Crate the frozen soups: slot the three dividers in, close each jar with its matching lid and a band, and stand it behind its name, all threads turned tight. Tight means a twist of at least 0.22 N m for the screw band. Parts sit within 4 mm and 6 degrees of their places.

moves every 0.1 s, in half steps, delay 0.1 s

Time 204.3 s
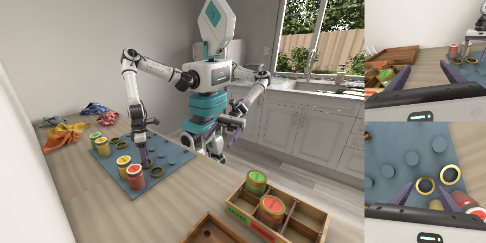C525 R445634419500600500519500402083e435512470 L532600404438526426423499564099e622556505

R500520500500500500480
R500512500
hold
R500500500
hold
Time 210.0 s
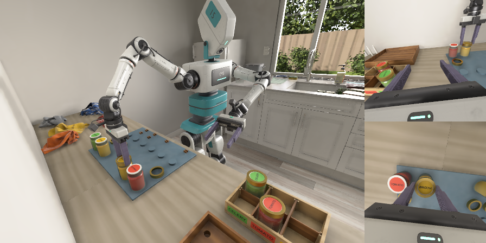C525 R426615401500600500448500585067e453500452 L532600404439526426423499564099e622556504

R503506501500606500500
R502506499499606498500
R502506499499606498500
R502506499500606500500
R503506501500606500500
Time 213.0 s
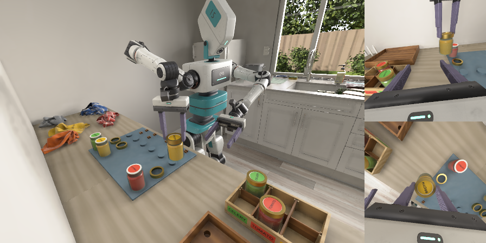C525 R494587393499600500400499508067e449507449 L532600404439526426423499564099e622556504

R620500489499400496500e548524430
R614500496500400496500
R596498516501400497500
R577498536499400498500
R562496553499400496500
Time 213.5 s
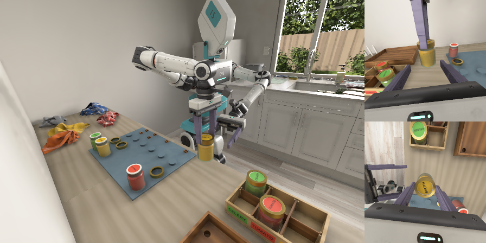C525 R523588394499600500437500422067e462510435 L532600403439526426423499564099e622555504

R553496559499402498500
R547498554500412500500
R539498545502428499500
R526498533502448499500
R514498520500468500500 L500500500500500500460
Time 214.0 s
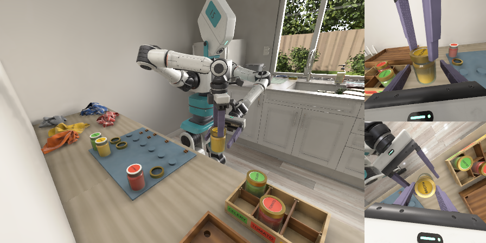C525 R536588409500600500518500402067e466509433 L532600404438526426423499564099e622556504

R507498508500486500500 L500500500500500500460
R503500501 L500500500500500500460
R500500500 L500500500500500500460
L501500502500500500460
L499498503500500500490
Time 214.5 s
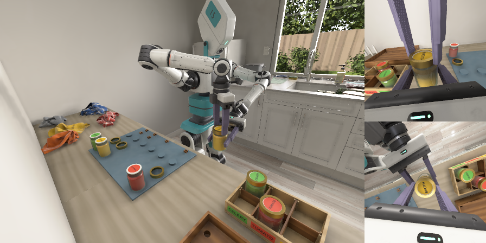C525 R537589410500600500524500403067e466509432 L532600403438526426423499564068e622556505

L499498503500500500490
L498500501500500500490
hold
hold
R502498499499528498500
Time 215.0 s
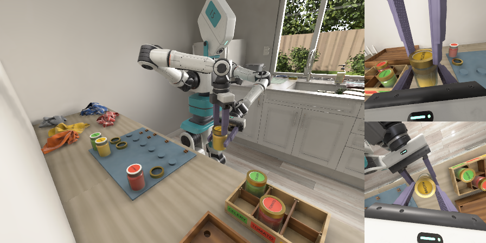C525 R537589410500600500524500403067e466509432 L532600403438526426423499564068e622556504

R502498499499556498500 L501498502
R500498500500574500500
R500498500500586500500
R500498500500592500500
R500498500500594500500
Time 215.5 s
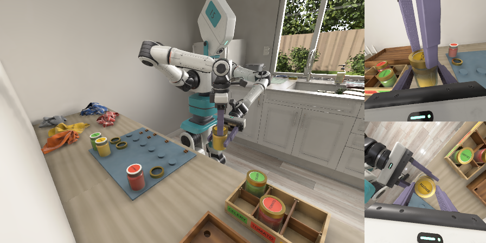C525 R537589410501600501462501407067e468503435 L532600404438527426423499564068e622555504

R502498499500594500500
R502498499500592500500
R500498500500592500500e516478513
R500498500500592500500e506494504
R500500500500592500500e499502498 L498500501
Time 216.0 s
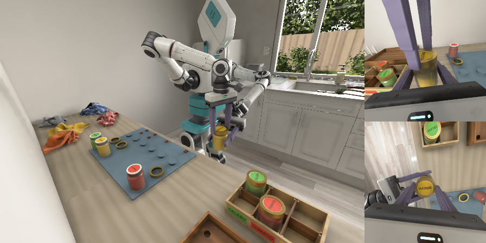C525 R537589410500600500404500472067e472497439 L532600404438527426423499564068e622555504

R500500500500592500500e502498499
R500498500500592500500e499502498
R500498500500592500500e503500501
R500498500500580500500e499502498
R503500501499568498505
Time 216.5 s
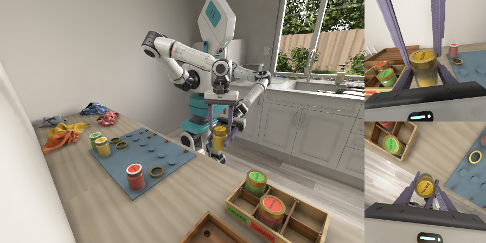C525 R536589410499600500416500554068e472497439 L532600404438527427424499565068e622556505

R503500501499550498492
R502498499499532498500e497504499
R502498499499516498500
R502500499501506497504
hold
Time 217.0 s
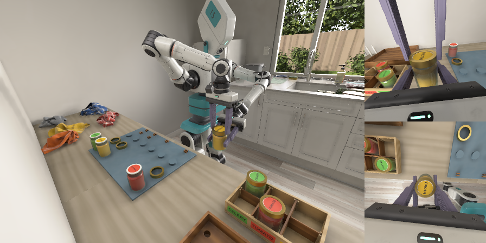C525 R537589410500600500438500578067e472497439 L532601404438527427424499565068e622556505

hold
hold
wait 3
B503500500
B514500500
B529500500
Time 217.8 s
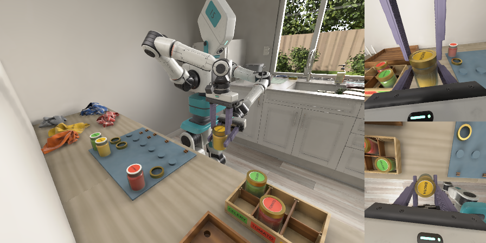C525 R538589409500600500438500578067e474497437 L533600403438527426424499565068e624556503

R507502495500502500500 B543500500
B552500501
B556500501
B555500500
B549500500
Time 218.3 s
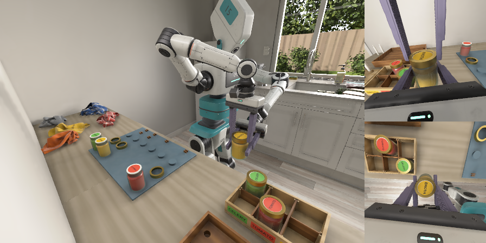C525 R558589388500600501438499578067e493497417 L553601382438527426423499564068e643557483

B538500500
B524500500
hold
hold
hold
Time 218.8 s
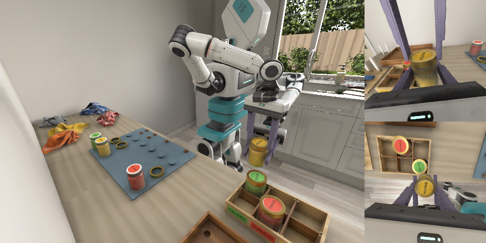C525 R566589380500600501437499578067e502497408 L561601374438527426423499564068e651557475

hold
hold
hold
hold
R500496500500500500500 L500500500500500500531
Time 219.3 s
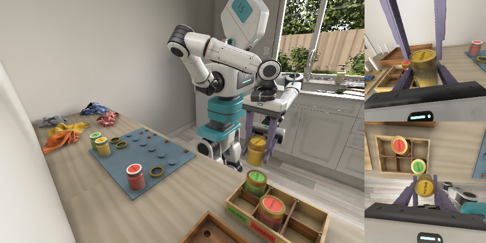C525 R566589380500600500437499578067e501497409 L561600374438527426423499564068e651556475

R500498500 L500500500
hold
R500496500
R493486494499496498500
R486480486499490498500
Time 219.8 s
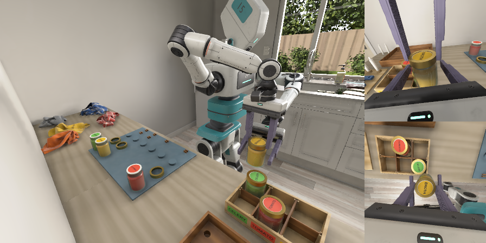C525 R565588379500600500437500577067e500497409 L561600374438527426423499564099e651556475

R470486467500476500500
R455494445499462503500
R451498420498448501500
R465498406500436500500
R512496411500434500500
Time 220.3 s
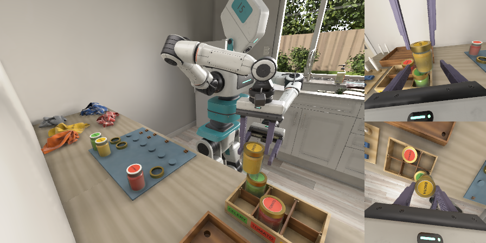C525 R555587362500600501411500546067e495506404 L561601374438527426423499564099e651556475

R565496419498436501500
R594496427496436501500
R600500433497438499500
R598512438499440498500
R593526442497440499500
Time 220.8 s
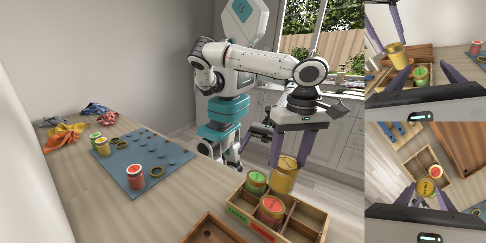C525 R577588341499600501401499488067e524510393 L561601374438527426423499564099e651556475

R575542455497446499500
R555550470499456498500
R533540481499470498500
R522526489499482498500
R512510497
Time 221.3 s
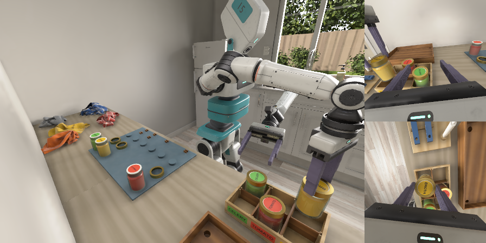C525 R590599333500600501412500453067e540520388 L561601374438527426423499564099e651556475

R504500500498498501500
hold
hold
hold
R502510499502500499500
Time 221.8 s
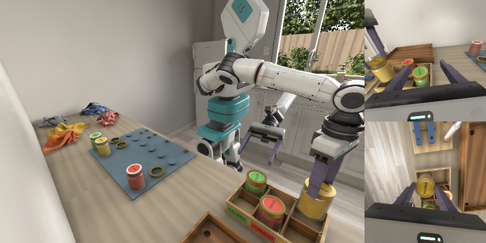C525 R590599333500600500412500453067e541520388 L561601374438527426423499564099e651556475

R503524497
R504544499
R502556499
R498550501
R499536503e504508499
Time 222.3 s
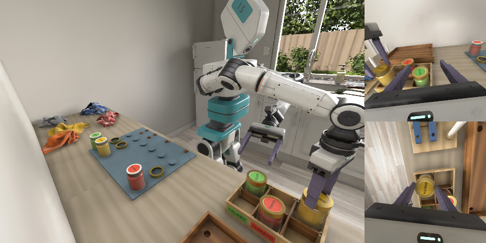C525 R591612332500600501412500453067e542526387 L561601374438527426423499564099e651556475

R501524502e508500503
R501518502499500498510e508496503
R498510501
hold
hold
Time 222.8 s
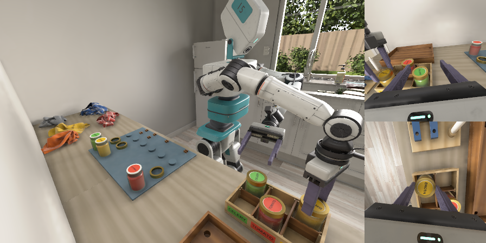C525 R591616333501600500412501453067e544526387 L561600374438527426423499564099e651556475

hold
hold
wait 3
R500482500501498502500
R493462503501496502500
R464456517498488501500
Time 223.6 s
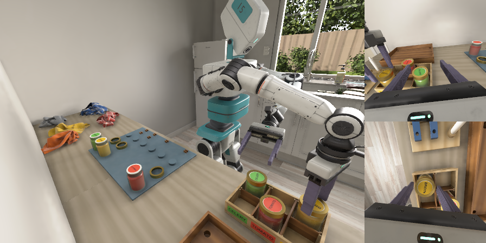C525 R590612333500600501413500451077e543524388 L561601374438527426423499564099e651556475

R427462533498478501505
R400478546500472500500
R388494553503466501500e368476520
R383502557503464501500
R384502554503464501500
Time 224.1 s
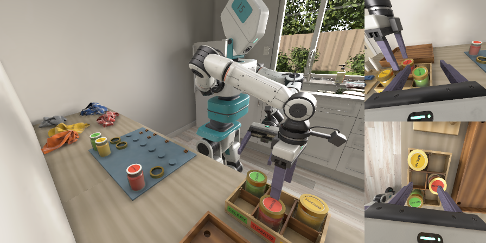C525 R564607345500600499430500429082e511514393 L561601374438527426423499564099e651557475

R397502549501468502500
R411502541501472502500e397542534
R418502537503476501500e404558535
R427502533503480503500
R438502529501482504500e449518535
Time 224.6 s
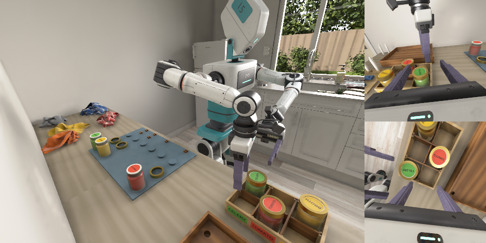C525 R540607356501600500451500413082e482526403 L561601374438527426423499564099e651557475

R440500528501482504500e466480539
R436500529501482502500
R420502538501476502500
R400502546501470502500
R388502553501468502500
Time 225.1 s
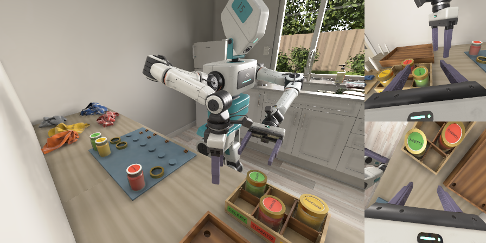C525 R520607366501600499472500404082e472515419 L561601374438527426423499564099e651557475

R383502557501466502500
R383502557503464501500
R383502557503462501500
R388502553501464502500
R397502549501468504500
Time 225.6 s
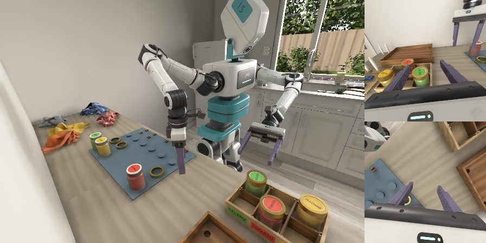C525 R488608381501600499505499400082e464508446 L561600374438527426423499564099e651557475

R420502538501476504500
R449502524503484501500
R473500513503492501500
hold
hold
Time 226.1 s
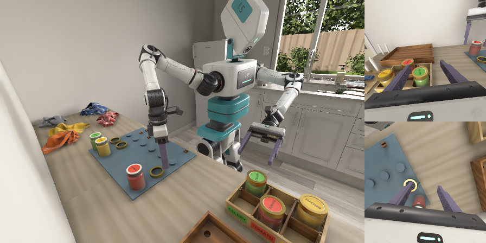C525 R475608387501600500519500402082e462509455 L561600374438527426423499564099e651556475

hold
hold
hold
B497500500
B491500500
B483500500
